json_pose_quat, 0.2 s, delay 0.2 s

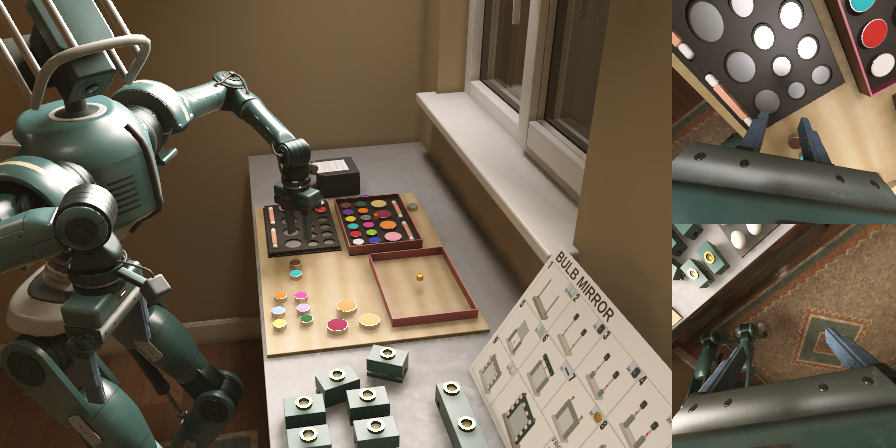R 321 -451 319, 0 0 -100, 0 -100 0, 110. L 327 352 67, -1 1 -100, 90 -44 -1, 42. Base. Camera 754 -1054 878, -20 86 -48, 98 21 -3
{"right": {"position": [0.321, -0.451, 0.319], "rotation": [0.000, 1.000, 0.000, 0.000], "gripper": 0.110}, "left": {"position": [0.327, 0.352, 0.067], "rotation": [0.006, -0.848, -0.530, 0.000], "gripper": 0.042}, "base": [0.000, 0.000, 0.000]}

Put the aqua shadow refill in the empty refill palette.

{"left": {"position": [0.342, 0.266, 0.067], "rotation": [0.005, -0.848, -0.530, 0.001]}}
